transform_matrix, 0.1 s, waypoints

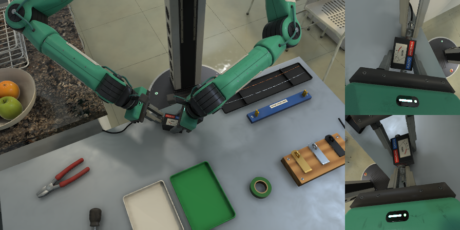R 490 -279 908, 19 60 -78, 87 -48 -15, 17. L 527 -225 900, -24 -44 -86, -88 48 0, 49. Camera 1005 -329 1740, -52 10 -85, 26 96 -4
right matrix: 0.461 0.866 0.194 0.490 0.646 -0.478 0.595 -0.279 0.608 -0.149 -0.780 0.908; gripper: 0.017
left matrix: -0.416 -0.876 -0.244 0.527 -0.757 0.482 -0.441 -0.225 0.504 0.001 -0.864 0.900; gripper: 0.049

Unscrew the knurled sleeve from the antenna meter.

right matrix: 0.236 0.848 0.474 0.488 0.763 -0.464 0.449 -0.276 0.601 0.256 -0.757 0.906; gripper: 0.000
left matrix: -0.407 -0.883 -0.234 0.527 -0.764 0.470 -0.442 -0.225 0.501 -0.001 -0.866 0.900; gripper: 0.040
